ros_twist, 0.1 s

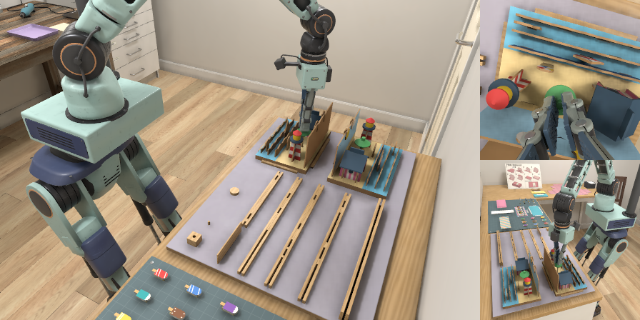R 457 330 108, 1 -2 -100, -50 87 -3, 8. Base. Camera 718 -564 662, -37 71 -60, 88 47 1

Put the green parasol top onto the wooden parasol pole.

twist: {linear: {x: 0.004, y: 0.001, z: 0.001}, angular: {x: 0.00, y: 0.00, z: 0.00}}
gripper: {position: 0.000}
cmd_vel: {linear: {x: 0.000, y: 0.000}, angular: {z: 0.00}}
